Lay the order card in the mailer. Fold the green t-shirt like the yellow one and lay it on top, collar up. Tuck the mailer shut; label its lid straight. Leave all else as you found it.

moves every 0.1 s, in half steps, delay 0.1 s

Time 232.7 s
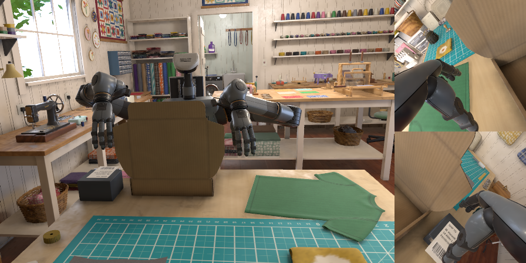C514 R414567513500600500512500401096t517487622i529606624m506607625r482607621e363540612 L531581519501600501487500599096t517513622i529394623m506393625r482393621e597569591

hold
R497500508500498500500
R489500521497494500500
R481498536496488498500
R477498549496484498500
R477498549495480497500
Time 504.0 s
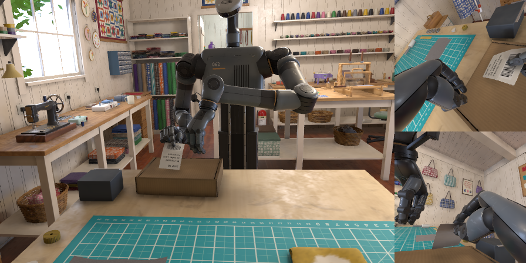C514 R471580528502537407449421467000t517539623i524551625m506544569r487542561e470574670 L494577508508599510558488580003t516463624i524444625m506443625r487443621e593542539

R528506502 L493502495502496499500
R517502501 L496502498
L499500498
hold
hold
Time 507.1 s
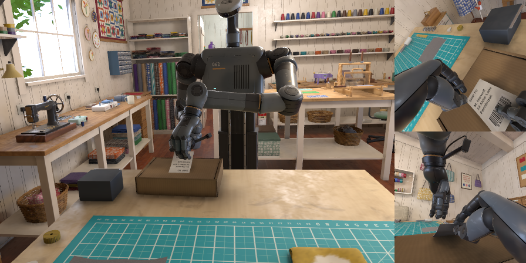C514 R477590532505539408443426465000t517539623i524551625m506544569r487542561e472573671 L481583511508599512555486582003t516463624i524444625m506443625r487443621e580544540

R500506503 L494508505
R500506503502500499500 L495510504
R501508504 L495510504
R501508504503500500500 L494508505
R501508502 L494508505
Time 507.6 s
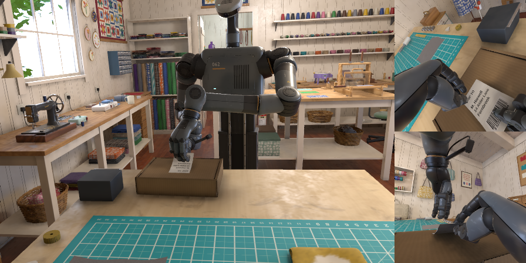C514 R478592533505541409443426464000t517539623i524551625m506544569r487542561e472573672 L479586513508599512555486582003t516463624i524444625m506443625r487443621e579545541

R501506502 L494508505
R500506503502500499500 L495508504
R500506503 L497508503
R500504500 L497506503
L498502501
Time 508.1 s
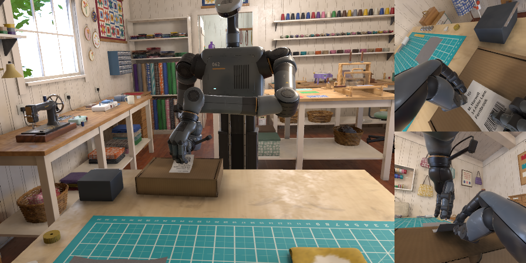C514 R478594534505542409442427463000t517539623i524551625m506544569r487542561e472573672 L478588514508599512555486582003t516463624i524444625m506443625r487443621e578546542

R500500500
hold
hold
Rt502502500i500497499 L500502500e502494496
L500506503
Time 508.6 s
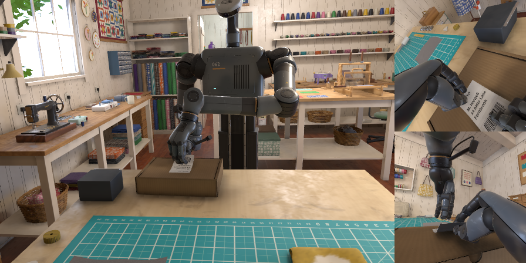C514 R478594534505542409442427463000t517539623i524551625m506544569r487542561e472573672 L478588514508599512555486582003t516463624i524444625m506443625r487443621e577546542

L498508504
L498510504
L500512503
L500512503
L497510503
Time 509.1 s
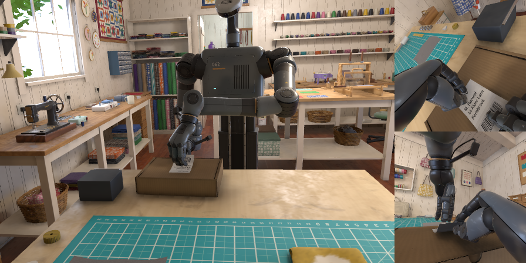C514 R478594534505542409442427463000t517539623i524550625m506544569r487542561e472573672 L477591515508599512555486582003t516463624i524444625m506443625r487443621e577546542

L498510501
L500510500
L500510500
L501510502
L501508502
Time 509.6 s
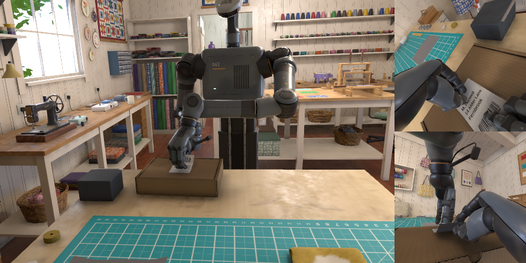C514 R478594534505542409442427463000t517539623i524550625m506544569r487542561e472573672 L477594515508599512555486582003t516463624i524444625m506443625r487443621e577547542

L500506500
hold
L500504500
L500504500
L500504500
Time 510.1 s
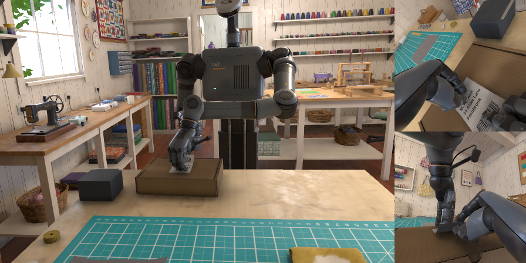C514 R478594534505542409442427463000t517539623i524550625m506544569r487542561e472573672 L477595515508599512555486582003t516463624i524444625m506443625r487443621e577547543

L500504500
Li500499500
L501504502
L501506502
L500500500
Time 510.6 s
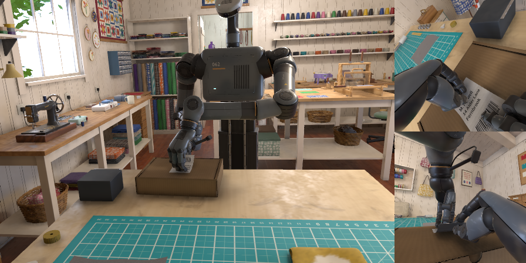C514 R478594534505542409442427463000t517538623i524550625m506544569r487542561e472573672 L477596515508599512555486582003t516463624i524444625m506443625r487443621e577548543

Li500498500
hold
hold
hold
hold
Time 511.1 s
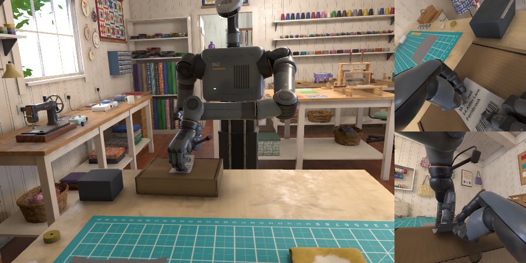C514 R478594534505542409442427463000t517538623i524550625m506544569r487542561e472573672 L477596515508599512555486582003t516463624i524443624m506443625r487443621e577548543

hold
Rt500502500 L500502500
L501504502
L501506502
L501508502
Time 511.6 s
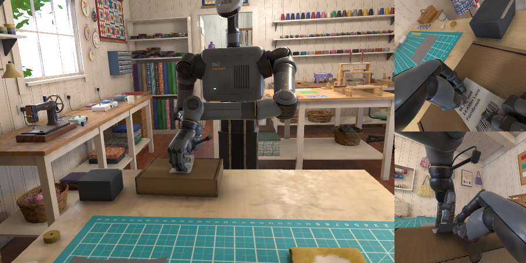C514 R478594534505542409442427463000t517538624i524550625m506544569r487542561e472573672 L477596515508599511555486582003t516463624i524443624m506443625r487443621e577548543

hold
Li500499501
hold
hold
hold
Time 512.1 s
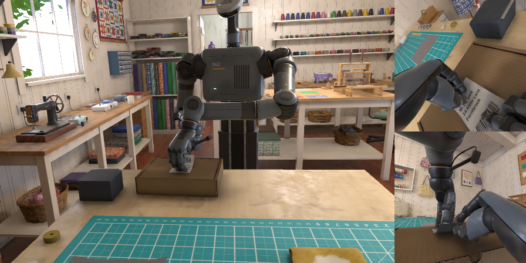C514 R478594534505542409442427463000t517538624i524550625m506544569r487542561e472573672 L477596515507599511555487582003t517463624i524444624m506443625r487443621e577548543

Ri500498499
Rt500501500i500499500
Rt500499500i500501500
Rt500498500i500501500
Rt500497500i500502500
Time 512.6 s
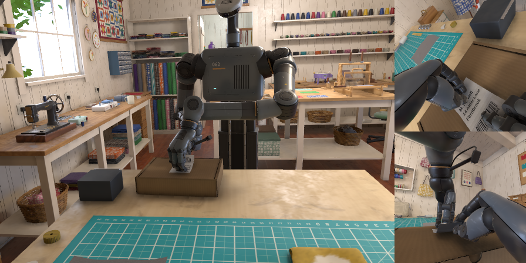C514 R478594534505542409442427463000t517538624i524551625m506544569r487542561e472573672 L477596515507599511555487582003t517463624i524444625m506443625r487443621e577548543

Rt500497500i500505500
Rt500494500i501513501m500500501r500500501 Li500498501
Rt501489500i502516500m500500504r500499503
Rt501489499i501512499m500500505r500499504
Rt502490499r500499504 Li500497501
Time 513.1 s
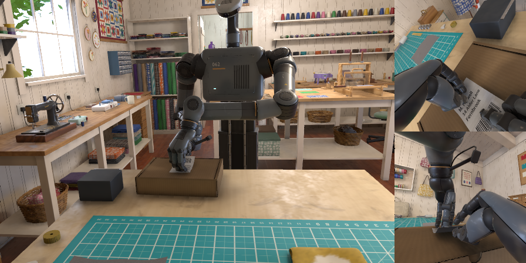C514 R478594534505542409442427463003t516532624i524558625m506544570r487541562e472573672 L477596515507599511555487582003t517463624i524444625m506443625r487443621e577548543

Rm500500502
Rm500500501 Li500495501
Rt500497501m500500501
R501500502 Li501494501
Rt500498501
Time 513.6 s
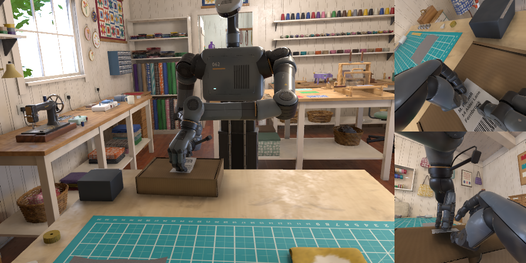C514 R478594533505542409442427463013t518524622i525565625m506544574r487540566e472573672 L477596515508599511555486582002t517463624i524445624m506443624r487443621e577548543

Rt500499501 L502508499i501494502
hold
Rt499500501
Li501493502
Rt499500500
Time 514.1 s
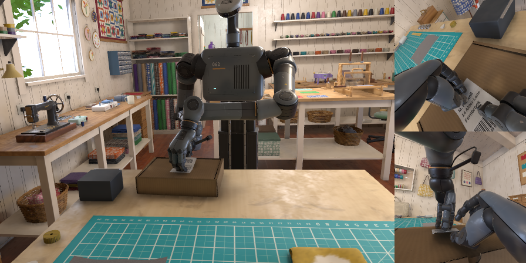C514 R478594534505542409442427463013t517525624i525565625m506544575r487540566e472573672 L477596515508599511555486582003t517463624i524445624m506443624r487443621e577548543

Rt500501500
hold
hold
R499498498t499501500 Li501493503
R500496500 Li501492503m500500501
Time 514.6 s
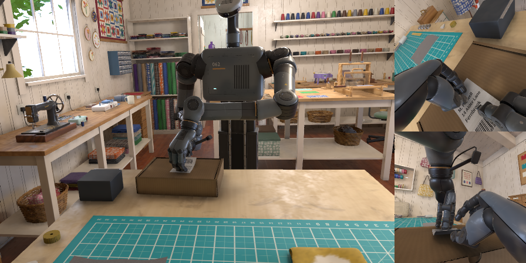C514 R478594534505542409442427463012t517526624i525565625m506544575r487540566e472573672 L477596515507599511555486582003t517463624i524444624m506443624r487443621e577548543

R500496503t499501500 L502508499
R500496506
R499496511t500502499 Li501491502m500500499
R502498517 L502508499
R504498523
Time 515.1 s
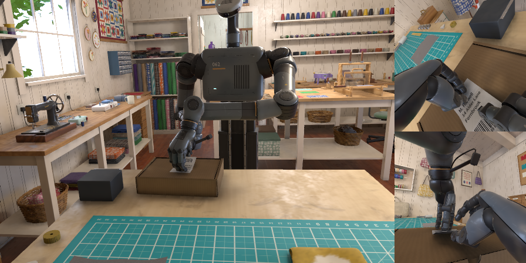C514 R478593535505542409442427463011t516526624i525565625m506544575r487540566e472572673 L477596515507599512555486582002t517463624i524445625m506444625r487443621e577548543

R505498527 L503506500i501490502
R504498529t501500500
R501498526t501501500
R499496523
R494494521
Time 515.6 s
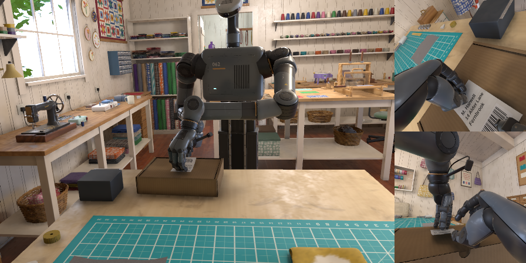C514 R479592542505542409443427463010t517528623i525565625m506544575r487540566e471569679 L477596516507599511555486582004t517463624i525442625m506444624r487443621e577548543

R488492516 Li501494502
R482490516
R481488511 L500508497
R481488511 Li500495502
R481490511
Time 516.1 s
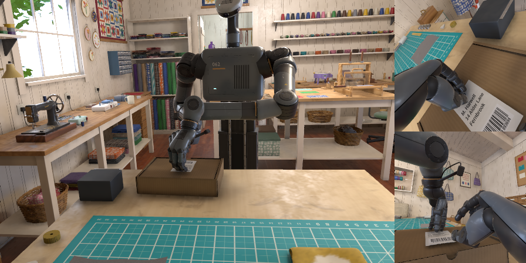C514 R476590547505542409442427463009t517529623i525565625m506544575r487540566e469564684 L477596515507599511555486582004t517463624i524442625m506444624r487443621e577548543

R482490510
R487494506
R490496504 Li501494501
hold
hold
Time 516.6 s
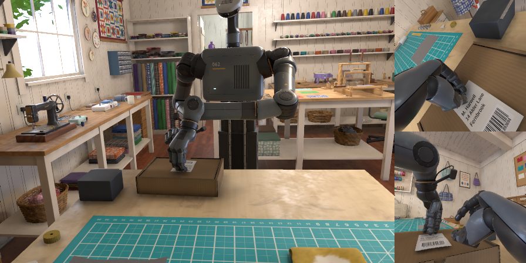C514 R472587549505542409442427463009t517529623i525565625m506544575r487540566e468561686 L477596515507599511555486582003t517463624i524443625m506444624r487443621e577548543

hold
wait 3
R499502496
hold
Li500495501
hold
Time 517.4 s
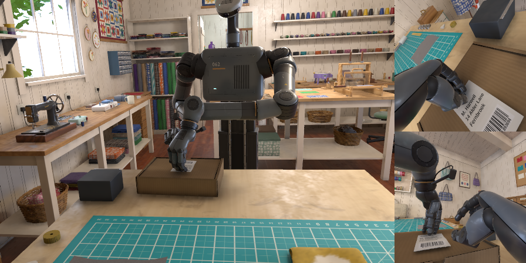C514 R471587549505542409442427463009t517529623i525565625m506544575r487540566e468562686 L477596515507599511555486582003t517463624i524443624m506444624r487443621e577548543

Rt500498500i500502500
R493496501t500492500i501507500
R483492502t500487500i501512500
R470488502t500483500i502516500
R457484503t500482500i502517500 Li500496502
R450480504500498500500t500482500i502518500e477482510 L502508499
R449480505t500485501i502518500e473480508
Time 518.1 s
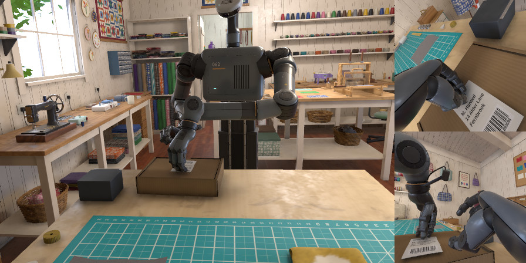C514 R465585550505542409442427463035t517511623i527582625m506544575r487540566e466560688 L477596515507599511555486582003t517463624i524443624m506444624r487443621e577548543

R447482504500496500500t500483499i501516500
R448484501500494500500t500487498i501511499
R448484501500494500500
R446486502500494500500
R446486502500492500500
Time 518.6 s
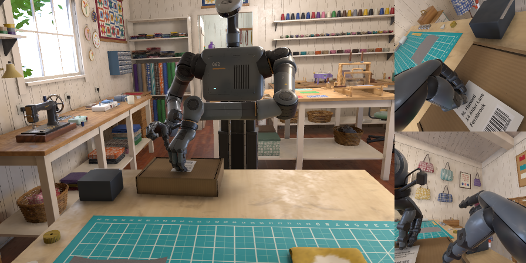C514 R451580551509542410444427460069t517488622i529605624m506544575r487540566e458554689 L477596515507599511555487582003t517463624i524444625m506444624r487443621e577548543

R446488502500492500500
R446488502500494500500
R448488501500494500500
R446490502500494500500
R446490502500494500500
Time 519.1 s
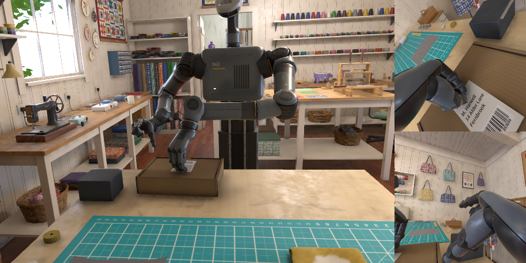C514 R439576551515542411447427457070t517487622i529605624m506544575r487540566e448547689 L477596515507599511555487582003t517463624i524444625m506444624r487443621e577548543

R446490505500494500500
R446492505500494500500e450452488
R447492504500494500500 Li500495501
R452492502500494500500
R460492503
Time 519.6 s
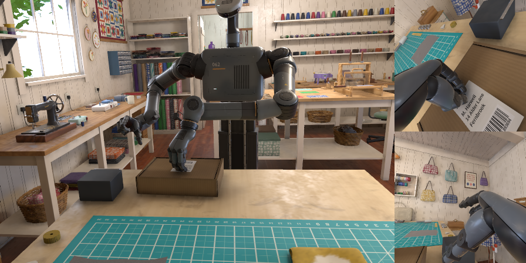C514 R423573553522542412450428453070t517487622i529605624m506544575r487540566e435536686 L477596515507599511555487582003t517463624i524444625m506444624r487443621e577548543

R472494501498498501500
R484498500500498500500 L503506500
hold
R499500498 L502508499
hold
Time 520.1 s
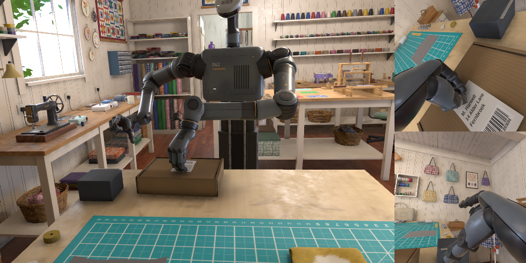C514 R416572553524542413451427451070t517487622i529605624m506544575r487540566e431530684 L477596515507599511555486582003t517463624i524443625m506444624r487443621e577548543

hold
L503508500
L503506503
L504506507
L505506512
L505506514
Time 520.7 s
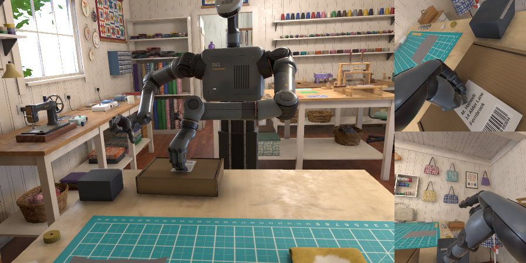C514 R416572553524542413451427452070t517487622i529605624m506544575r487540566e431531684 L477596516507599511555487582004t517463624i525441625m506444624r487443621e578548543

L506506516i500499500
L506506516i500501500
L505506514
L503504513i500502500
L505504514i500502499
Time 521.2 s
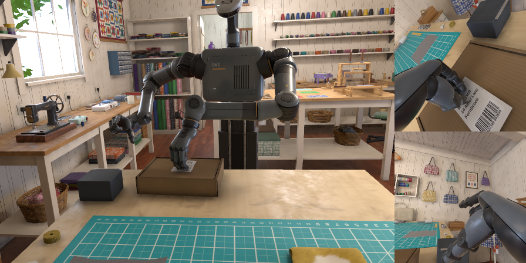C514 R416572553524542413451427452070t517487622i529605624m506544575r487540566e431531684 L478595520507599511555487582005t517463624i525440626m506444624r487443621e579549544

L506504513i500503499
L506504513
R500500500 L503502513
L503502513i500501500
L505502512
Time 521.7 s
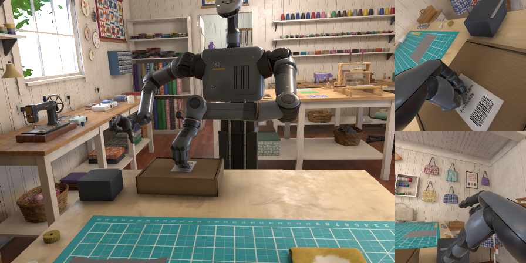C514 R416572553524542413451427452070t517487622i529605624m506544575r487540566e431531684 L479596523508599511555486582003t517463624i524443625m506444624r487443621e580551544

L505502512
L504504510
L502504509
hold
Li500499500
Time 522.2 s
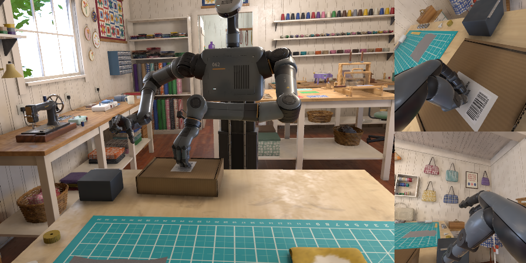C514 R416572553524542413451427452070t517487622i529605624m506544575r487540566e431531684 L480596526508599511555486582003t517463624i524444624m506444624r487443621e581552545

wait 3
L498504504
L494504505
L489504509i500498501
L488504511
L489504512
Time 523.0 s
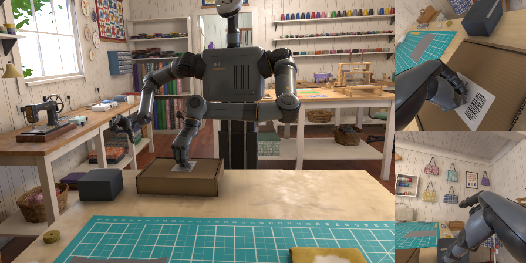C514 R416572553524542413451427452070t517487622i529605624m506544575r487540566e431531684 L479596527508599512555486582002t517463624i524445624m506444624r487443621e580552545

L492504515i500496501
L495504518
L497504518
L500504516i500497501
L502506517
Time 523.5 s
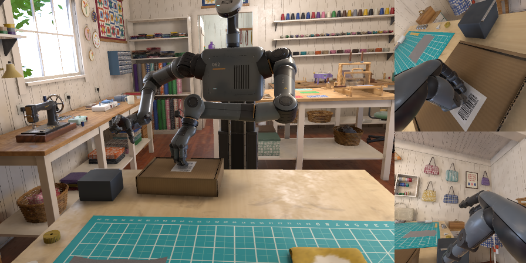C514 R416572553524542413451427452070t517487622i529605624m506544575r487540566e431531684 L477596530508599511555486582003t517463624i524443624m506444624r487443621e578552546

L503506519
L503504519
L505504517
L505504517i500500501
L508504515
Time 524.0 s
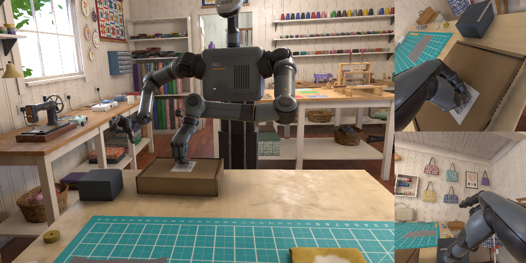C514 R416572553524542413451427452070t517487622i529605624m506544575r487540566e431531684 L478596535508599511555486582004t517463624i525442625m506444624r487443621e579554547

L511504512i500501500
L514506507
L517504501i500502499
L519504497
L519502497
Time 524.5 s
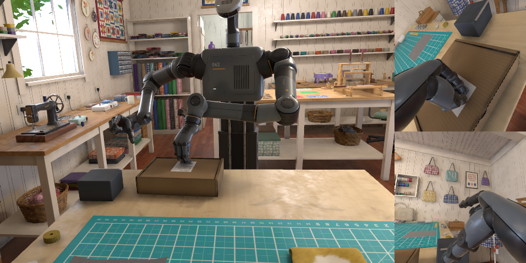C514 R416572553524542413451427452070t517487622i529605624m506544575r487540566e431531684 L480596537508599511555486582003t517463624i524443625m506444624r487443621e581555547

L519502497
L517504495i500499500
L517504495
L517504495
L517504495
